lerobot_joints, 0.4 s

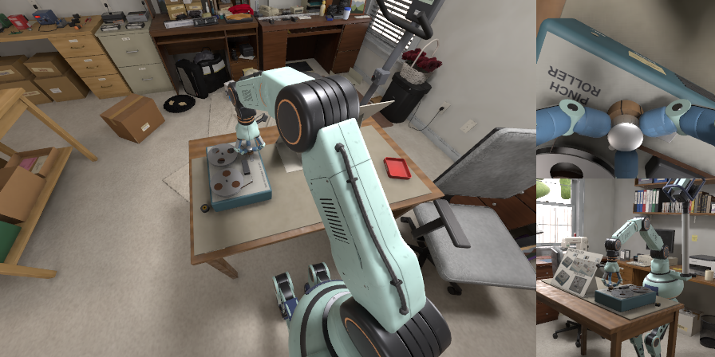R joints -13 40 68 -3 62 -164, 582 138 106, 1 0 -100, -100 3 0, 25, tips 0 -21 132, 18 10 132, -17 10 132. Torso joints 208. Base. Camera 45 192 665, 55 -14 -82, -24 -97 0
{"j1.pos": -13.1, "j2.pos": 39.6, "j3.pos": 68.3, "j4.pos": -2.6, "j5.pos": 61.8, "j6.pos": -164.5, "grip.pos": 17, "thumb_x.pos": 0.0, "thumb_y.pos": -20.8, "thumb_z.pos": 132.2, "index_x.pos": 17.9, "index_y.pos": 9.6, "index_z.pos": 132.3, "middle_x.pos": -16.9, "middle_y.pos": 10.4, "middle_z.pos": 132.3, "t1.pos": 208.0, "forward.pos": 0.0, "left.pos": 0.0, "turn_left.pos": 0.0}

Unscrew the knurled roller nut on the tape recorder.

{"j1.pos": -12.9, "j2.pos": 39.7, "j3.pos": 68.4, "j4.pos": -2.3, "j5.pos": 61.7, "j6.pos": -119.2, "grip.pos": 21, "thumb_x.pos": 0.0, "thumb_y.pos": -22.6, "thumb_z.pos": 132.2, "index_x.pos": 20.0, "index_y.pos": 11.6, "index_z.pos": 132.4, "middle_x.pos": -19.4, "middle_y.pos": 11.7, "middle_z.pos": 132.3, "t1.pos": 208.0, "forward.pos": 0.0, "left.pos": 0.1, "turn_left.pos": 0.0}
